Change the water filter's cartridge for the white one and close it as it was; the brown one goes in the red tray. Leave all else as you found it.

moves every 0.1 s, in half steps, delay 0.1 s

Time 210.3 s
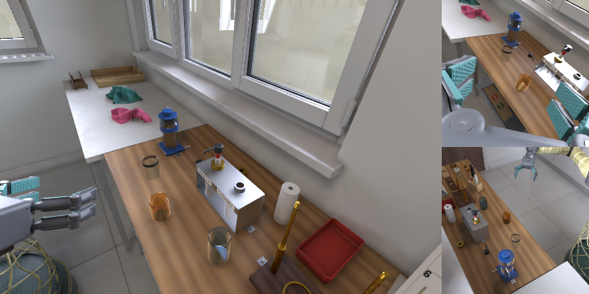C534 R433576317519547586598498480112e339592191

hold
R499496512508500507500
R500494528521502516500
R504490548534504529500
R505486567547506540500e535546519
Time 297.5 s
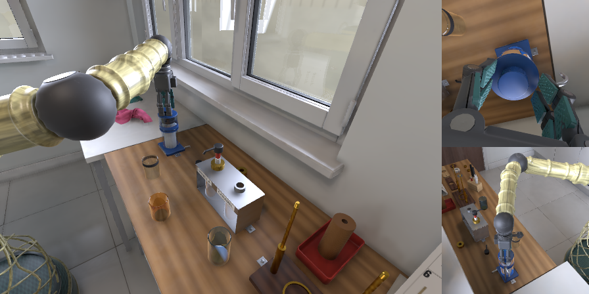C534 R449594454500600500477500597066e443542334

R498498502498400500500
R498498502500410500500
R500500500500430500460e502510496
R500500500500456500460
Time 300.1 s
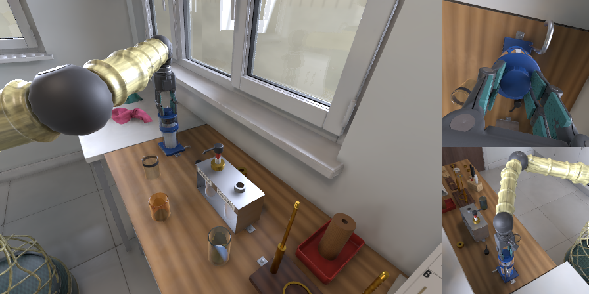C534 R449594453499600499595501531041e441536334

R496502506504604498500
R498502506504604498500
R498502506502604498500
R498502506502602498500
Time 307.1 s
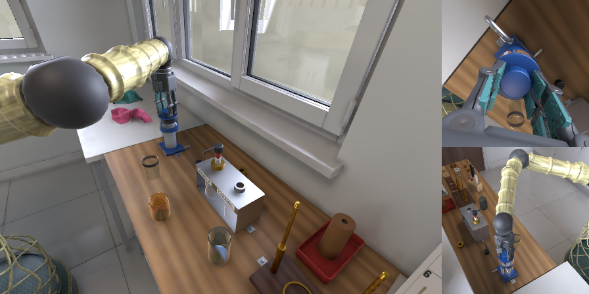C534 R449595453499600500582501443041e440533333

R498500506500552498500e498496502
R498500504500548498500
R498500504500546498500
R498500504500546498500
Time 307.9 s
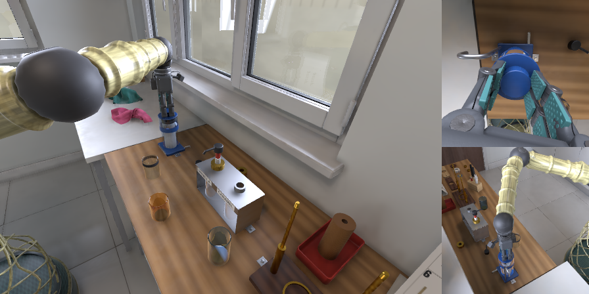C534 R449595454500600500526500403042e439530334

hold
hold
R498500502500500500500
hold
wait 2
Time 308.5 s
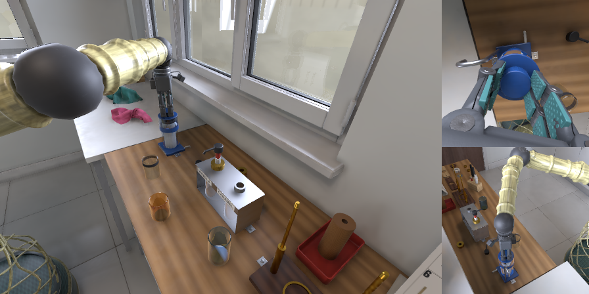C534 R449595454500600500519500402041e439530334

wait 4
R498500500500500500521
hold
hold
hold
R500498502500500500540
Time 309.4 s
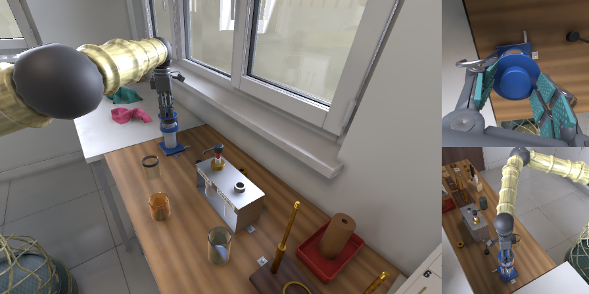C534 R449596454500600500519500402062e439530334

R500482502500504500540
R498456502502506502538
R494428498502500498500
R491414491502490494500
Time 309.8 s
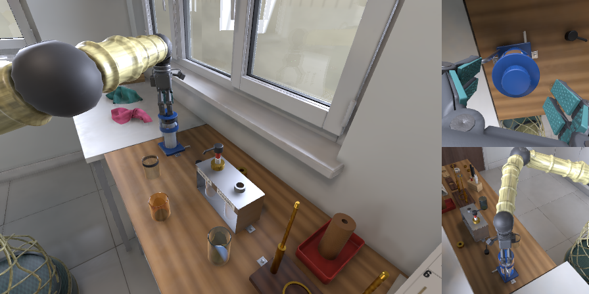C534 R449589454500600501517501401111e438527333

R483424487505482490500
R477450480507474484500
R476470476509470483500
R476478474509468483500
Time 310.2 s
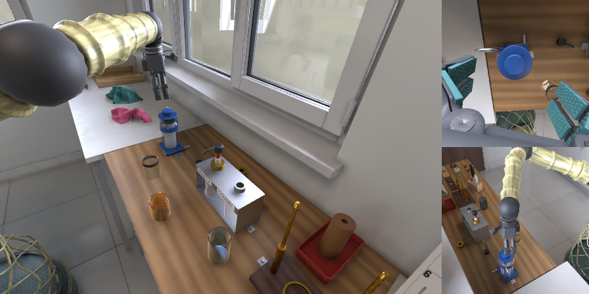C534 R445575450509599506532503405112e437522325

R476482474509468483500
R474482476509470483500e504508450
R474482476509470483500
R476482476509468483500
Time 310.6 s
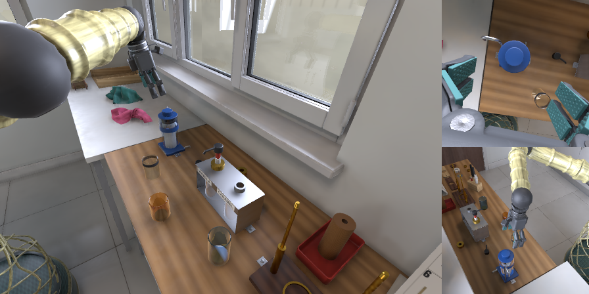C534 R440571445520597516554503416112e437523314

R478482478509472487500
R481486483507478488500
R489492491503486492500
R494496498
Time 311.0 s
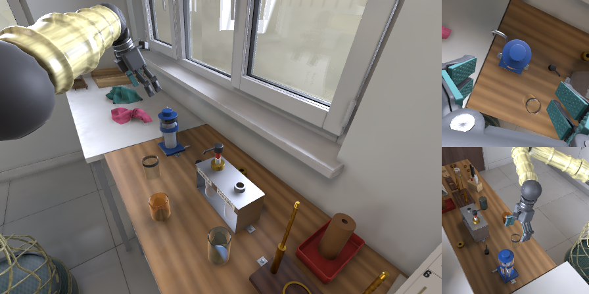C534 R436568440526593527570501428112e437524306

R498500500500500500500
R498500500
hold
hold
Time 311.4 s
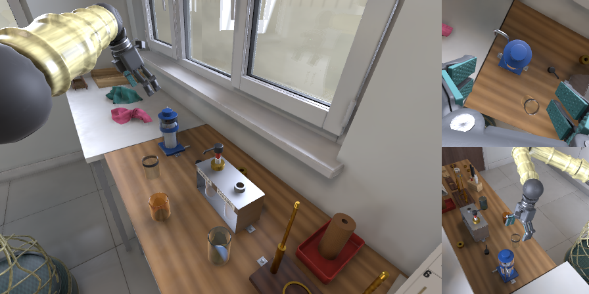C534 R435568440526593527570501429112e437524306

hold
hold
hold
hold
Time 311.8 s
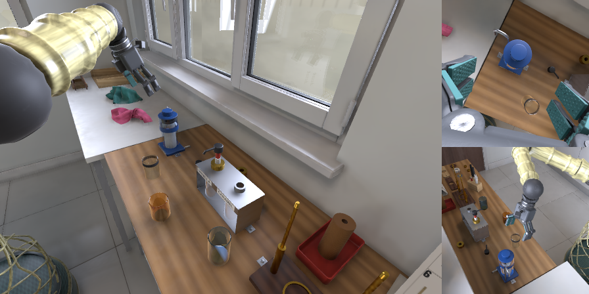C534 R435568440526593527570501429112e437524306

hold
hold
hold
hold
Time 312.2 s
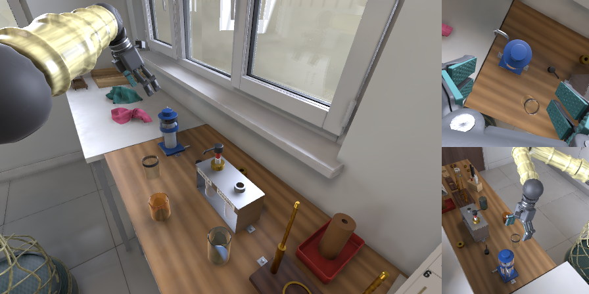C534 R435568440526593527570501429112e437524306

done
